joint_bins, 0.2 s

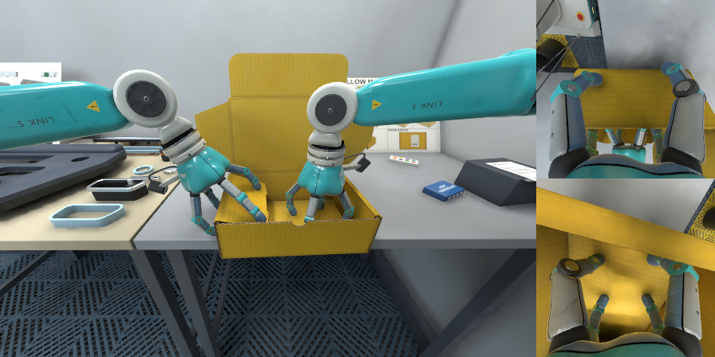R joints 69 30 -76 85 -105 80 95, 463 -97 835, 0 0 -100, -89 45 0, 76, tips 0 -45 123, 46 0 123, 0 44 123, -46 0 123. L joints 52 36 -56 98 -106 69 110, 445 63 868, 3 -46 -89, 67 67 -32, 126, tips 0 66 123, 48 0 123, 0 -75 123, -66 0 121. Torso joints 468. Base. Head 0 29. Camera 165 0 1088, 88 0 -48, 0 -100 0

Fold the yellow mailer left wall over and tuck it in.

128 128 128 128 128 128 128 151 128 128 128 128 128 128 128 129 129 128 128 128 133 126 124 128 124 137 136 250 128 127 129 125 128 128 128 131 129 125 128 128 128 128 128 128 128 128
